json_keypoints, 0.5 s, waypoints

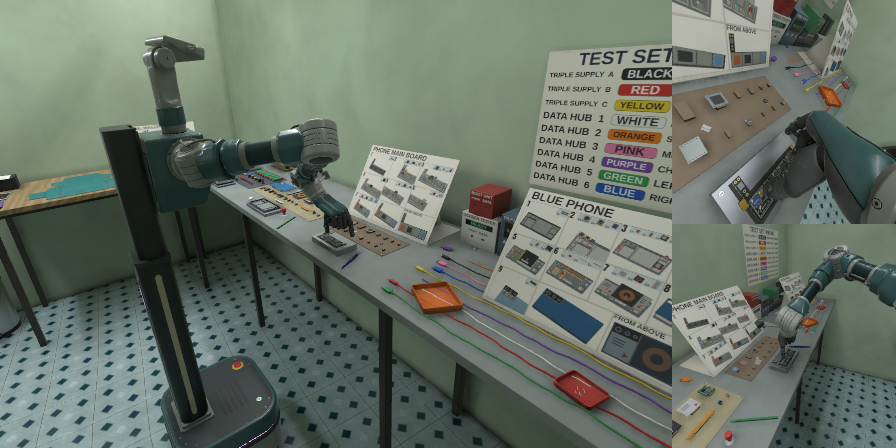R 457 -241 53, 5 -3 -100, 39 -92 5, 55, tips 15 0 124, 15 97 126, 6 43 75, -10 40 66, -21 39 59. Base. Camera -192 -1189 565, 51 76 -39, 82 -58 -5
{"arm": {"points": [451.2, -237.1, 172.7, 442.1, -206.6, 51.0, 471.2, -275.9, 54.7], "thumb": [15.3, -0.2, 124.4], "index": [15.4, 97.0, 125.6], "middle": [6.0, 43.3, 74.6], "ring": [-10.0, 40.2, 66.3], "little": [-21.2, 39.2, 59.3]}, "base": [0.0, 0.0, 0.000]}

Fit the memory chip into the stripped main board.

{"arm": {"points": [530.1, -311.7, 164.8, 527.6, -294.9, 44.0, 544.3, -335.9, 46.0], "thumb": [16.5, 22.4, 106.3], "index": [16.5, 74.1, 107.5], "middle": [6.2, 43.5, 75.3], "ring": [-10.3, 40.3, 66.4], "little": [-20.9, 39.3, 59.1]}, "base": [0.0, -0.1, 0.000]}
